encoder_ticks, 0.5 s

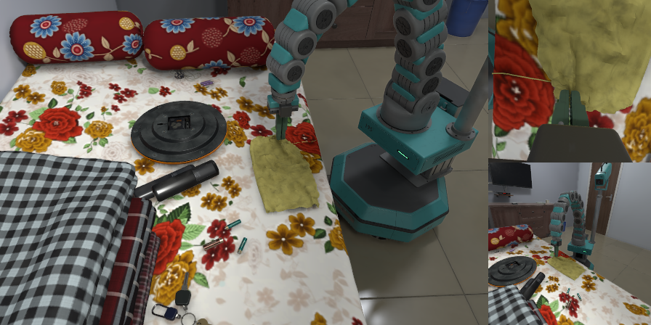R joints 3 7 6 25 -12 20 -71, 519 -62 30, -1 0 -100, 94 -34 -1, 2. Torso joints 210. Camera 1035 642 771, -34 -62 -70, -87 49 -1
2084,2124,2112,2336,1909,2273,1242,2,210

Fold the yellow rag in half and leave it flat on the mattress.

2085,2133,2114,2333,1906,2268,1239,0,210
